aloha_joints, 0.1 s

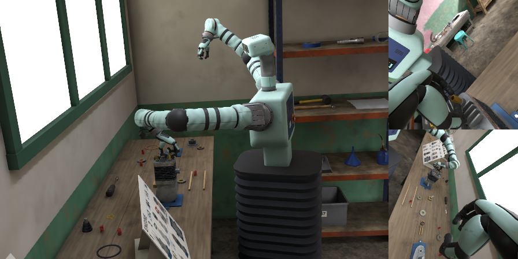R joints 112 84 -71 51 -105 140 64, 441 -439 551, 8 -3 -100, 34 94 0, 12, tips 14 22 91, 14 57 92, 6 36 63. L joints 86 60 -82 88 -98 128 10, 413 232 223, 0 0 -100, 98 18 0, 10, tips 14 -23 91, 14 -56 92, 6 -36 62. Torso joints 329. Base. Camera -304 1953 886, 31 -91 -28, -95 -31 -7
[1.494, 1.053, -1.435, 1.537, -1.719, 2.229, 0.183, 0.12, 0.014, -0.023, 0.091, 0.014, -0.056, 0.092, 0.006, -0.036, 0.062, 1.960, 1.467, -1.243, 0.885, -1.839, 2.446, 1.125, 0.14, 0.014, 0.022, 0.091, 0.014, 0.057, 0.092, 0.006, 0.036, 0.063, 0.329, 0.000, 0.000, 0.000]

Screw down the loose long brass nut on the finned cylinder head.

[1.318, 1.150, -1.217, 1.590, -1.570, 1.999, 0.705, 0.06, 0.014, -0.027, 0.091, 0.015, -0.051, 0.092, 0.006, -0.037, 0.062, 1.960, 1.468, -1.243, 0.886, -1.840, 2.447, 1.126, 0.14, 0.015, 0.021, 0.090, 0.014, 0.057, 0.092, 0.006, 0.036, 0.062, 0.329, 0.000, 0.000, 0.000]
